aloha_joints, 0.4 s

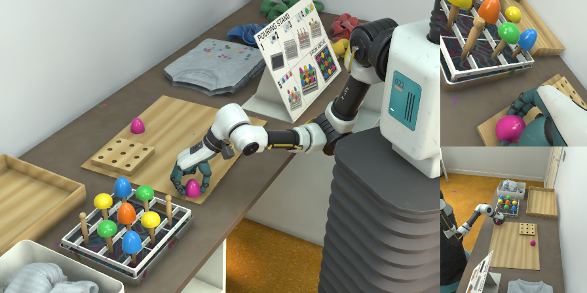R joints -2 20 117 3 -79 30, 423 -345 24, 0 0 -100, 93 -38 0, 35, tips 15 21 124, 24 72 125, 6 71 125, -10 40 63, -21 39 57. Torso joints 340. Base. Camera 921 855 1025, -36 -75 -56, -90 43 0
[-0.032, 0.357, 2.045, 0.049, -1.384, 0.526, 0.37, 0.015, 0.021, 0.124, 0.024, 0.072, 0.125, 0.006, 0.071, 0.125, -0.010, 0.040, 0.063, -0.021, 0.039, 0.057, 0.340, 0.000, 0.000, 0.000]

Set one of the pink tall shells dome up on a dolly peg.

[0.097, 0.344, 2.152, 0.088, -1.600, 0.458, 0.19, 0.016, 0.032, 0.122, 0.023, 0.064, 0.124, 0.006, 0.065, 0.123, -0.010, 0.040, 0.059, -0.021, 0.040, 0.053, 0.340, 0.000, 0.000, 0.000]
